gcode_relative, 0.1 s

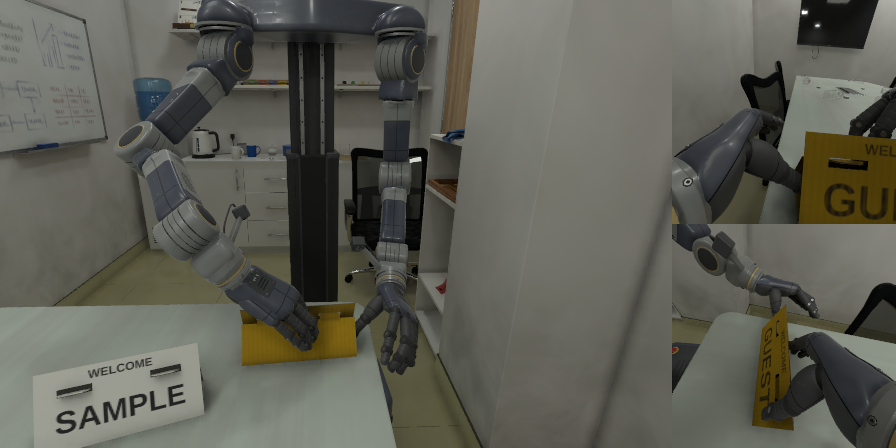R 471 -97 57, -36 5 -93, 35 93 -8, 96, tips 16 -8 123, 21 106 124, 4 106 125, -12 107 122, -28 104 102. L 519 53 24, 50 -59 -64, -87 -36 -34, 96, tips 29 13 123, 21 -106 124, 4 -106 125, -13 -107 122, -28 -104 102. Base. Camera 1019 -70 421, -94 12 -31, 13 99 1

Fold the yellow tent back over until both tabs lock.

T1 G91 G1 X1.4 Y-0.3 Z-0.4 A0.5 B0.5 C1.5 S96.0
